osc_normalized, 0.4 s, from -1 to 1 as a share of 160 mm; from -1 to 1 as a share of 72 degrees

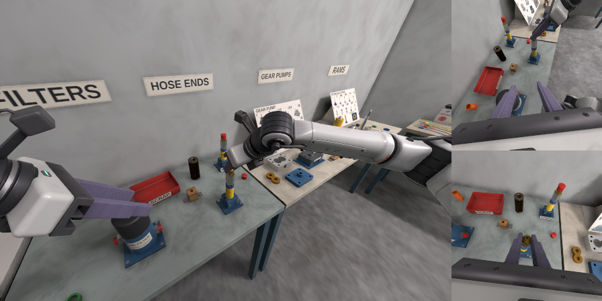R 552 -143 994, 58 19 -79, 30 -95 -1, 23. L 408 111 1064, 41 -45 -79, -74 -67 0, 56. Base. Camera 156 -22 1329, 82 -21 -54, -25 -97 0

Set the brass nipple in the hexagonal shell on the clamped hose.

[-0.004, 0.011, -0.017, 0.007, 0.000, 0.010, 1.00, 0.000, 0.000, 0.000, 0.000, 0.000, 0.000, 0.12, 0.000, 0.000, 0.000]
